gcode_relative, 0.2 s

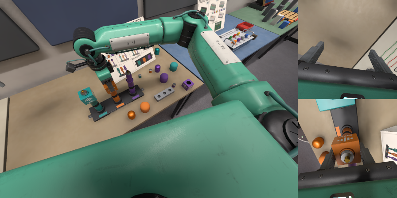R 473 76 175, 0 0 -100, 96 27 0, 53. L 448 460 297, -1 0 -100, -60 80 1, 110. Base. Camera 119 -17 567, 48 -15 -86, -30 -95 0

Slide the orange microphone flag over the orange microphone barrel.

T1 G91 G1 X-0.5 Y1.0 Z1.1 A0.2 B-0.1 C0.0 S43.3
